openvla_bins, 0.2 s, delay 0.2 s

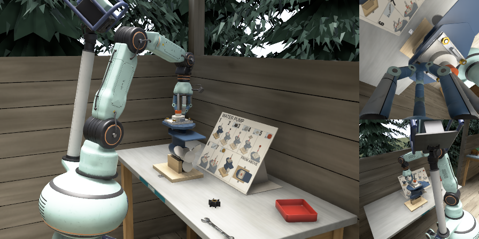R 13 -28 1742, -4 100 8, -79 2 -61, 0, tips 0 -5 144, 8 4 146, -7 6 146. Base. Camera 1313, 0 -98 -20

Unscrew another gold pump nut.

128 126 129 116 209 134 37 128 125 129 130 130 129 125 130 129 128 128 128
